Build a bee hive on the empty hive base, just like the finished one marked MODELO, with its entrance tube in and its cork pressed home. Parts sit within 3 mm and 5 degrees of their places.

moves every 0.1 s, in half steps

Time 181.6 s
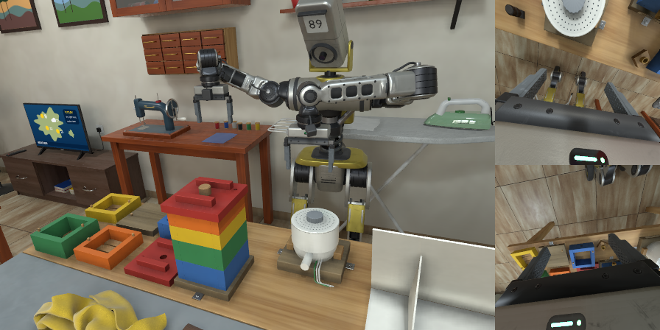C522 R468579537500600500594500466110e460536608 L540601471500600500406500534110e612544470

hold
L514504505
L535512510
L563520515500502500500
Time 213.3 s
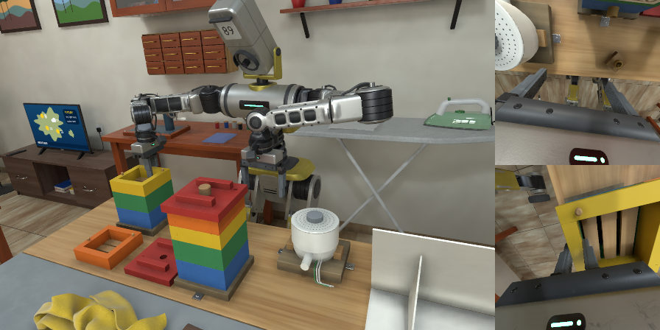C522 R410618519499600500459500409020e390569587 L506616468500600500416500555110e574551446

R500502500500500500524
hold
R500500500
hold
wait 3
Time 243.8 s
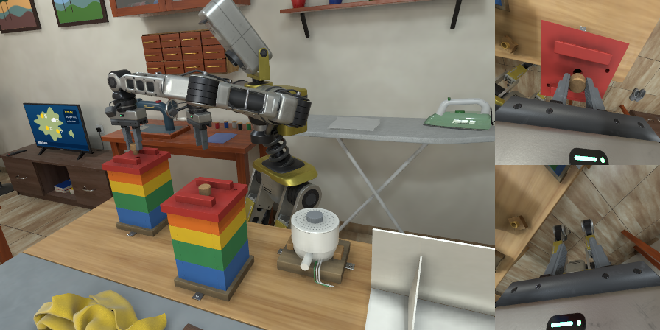C522 R454601538500600501447500585043e407550592 L404588505500600499409501542028e469541475

hold
L501500498
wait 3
L498508499
L498518499502500501500
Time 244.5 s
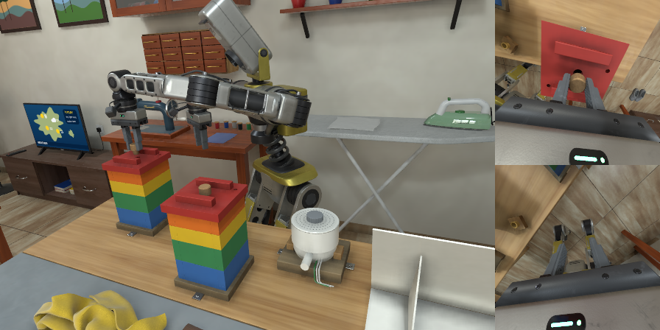C522 R454601538500600501447500585043e407550592 L404588505500600499409501542028e469541475

L500518500
L501514498
L500512500
L500512500
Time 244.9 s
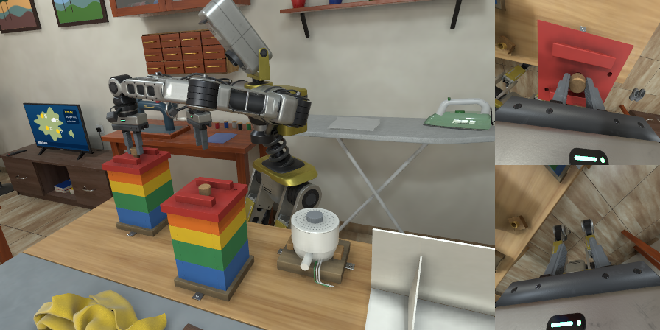C522 R454601538500600501447500585043e407550592 L404592505500600500409500542028e469542473

hold
hold
hold
L500508500
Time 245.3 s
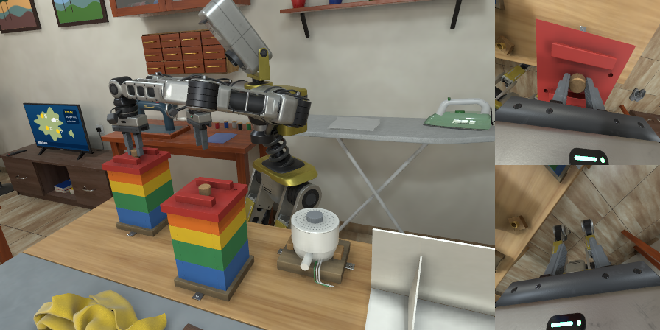C522 R454601538500600501447500585043e407550592 L404593505500600500409500542028e469543473

L500514500
L500518500
L501518498
L500522500
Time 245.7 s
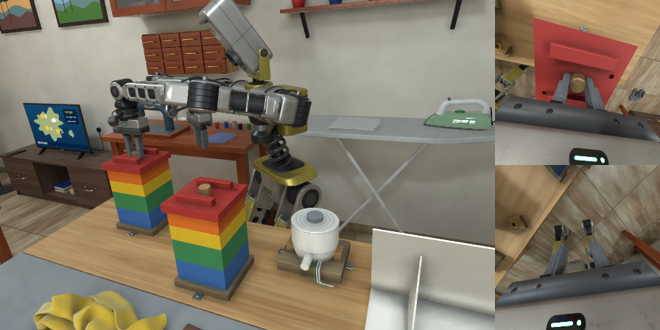C522 R454601538500600500447500585043e407550592 L404595505499600500409499542028e469544473

L500528500
L501530498
L501532498
hold
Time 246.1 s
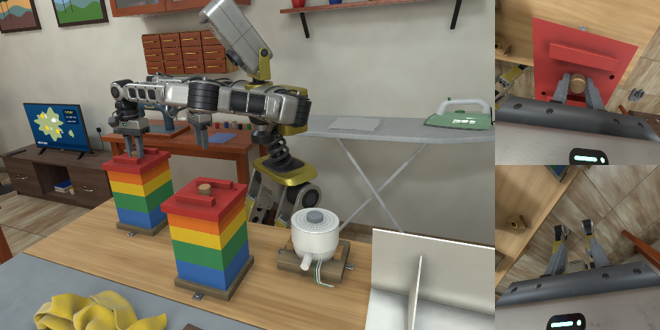C522 R454601538500600500447500585043e407550592 L404595505499600500409499542029e469544472

L501528498
L501518498
L501508498
L501498498
L501490498
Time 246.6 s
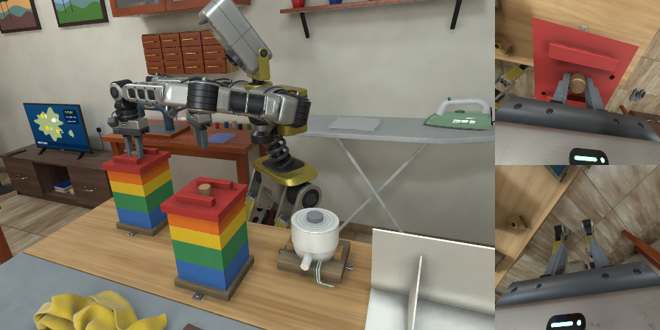C522 R454601538500600501447500585043e407550592 L404595505500600500409500542028e469544473

L500488500
hold
hold
hold
L500504500
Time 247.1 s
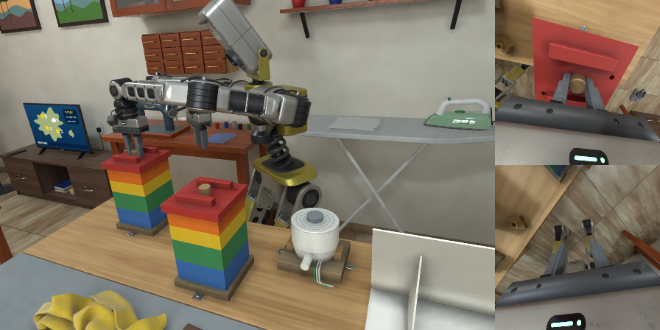C522 R454601538500600501447500585043e407550592 L404594505500600500409500542028e469543473

L499508502
L497506500
L498502499500500500526
L500500500
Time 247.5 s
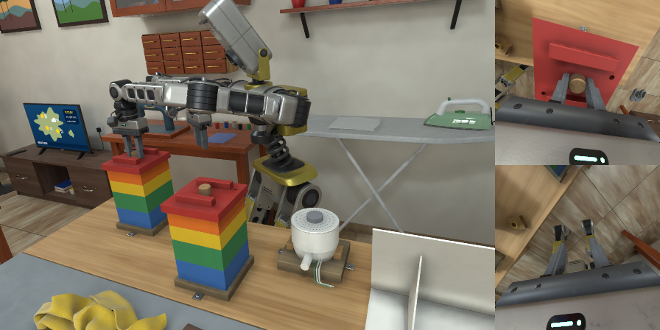C522 R454601538500600501447500585043e407550592 L404595505500600500409500542031e469544473

hold
hold
hold
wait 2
R506512485 L500484500
